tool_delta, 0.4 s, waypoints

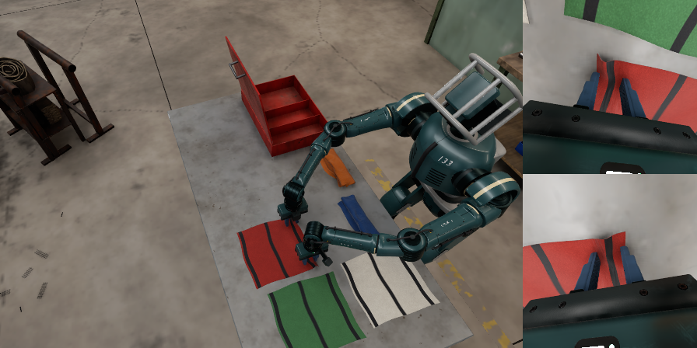R 88 1306 789, 0 100 0, 94 0 34, 33. L 147 1306 620, 0 100 0, -94 0 -33, 33. Base. Camera 1319, -2 78 62, 100 3 0

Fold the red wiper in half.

R501500506500500500497 L500501505500500500497 B500500500
